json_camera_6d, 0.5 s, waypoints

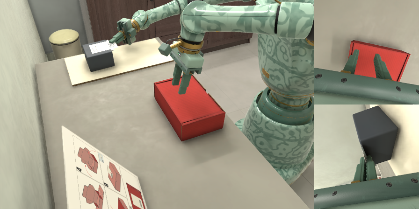R -198 -278 1266, -59 63 -50, 18 71 68, 3. L 66 -56 849, -17 79 59, -36 -60 71, 37. Base. Camera 703, -3 -75 -66
{"right": {"position": [-0.198, -0.278, 1.266], "rotation": [-0.786, -0.314, 0.532, 0.181, 0.707, 0.684], "gripper": 0.003}, "left": {"position": [0.066, -0.056, 0.849], "rotation": [-0.918, 0.095, -0.386, -0.362, -0.603, 0.711], "gripper": 0.037}, "base": [0.000, 0.000, 0.000]}

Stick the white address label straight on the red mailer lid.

{"right": {"position": [-0.205, -0.317, 1.228], "rotation": [-0.785, -0.307, 0.538, 0.189, 0.708, 0.681], "gripper": 0.000}, "left": {"position": [0.066, -0.056, 0.849], "rotation": [-0.917, 0.095, -0.386, -0.362, -0.604, 0.710], "gripper": 0.037}, "base": [0.000, 0.000, 0.000]}
